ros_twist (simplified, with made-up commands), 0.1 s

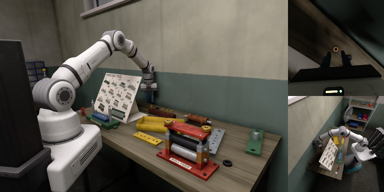R 699 -231 52, -1 0 -100, 17 -98 0, 33. Base. Camera -494 -453 402, 95 20 -25, 20 -98 -5

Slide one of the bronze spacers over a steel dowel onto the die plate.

twist: {linear: {x: 0.016, y: 0.001, z: -0.075}, angular: {x: 0.00, y: 0.00, z: 0.00}}
gripper: {position: 0.033}
cmd_vel: {linear: {x: 0.000, y: 0.000}, angular: {z: 0.00}}
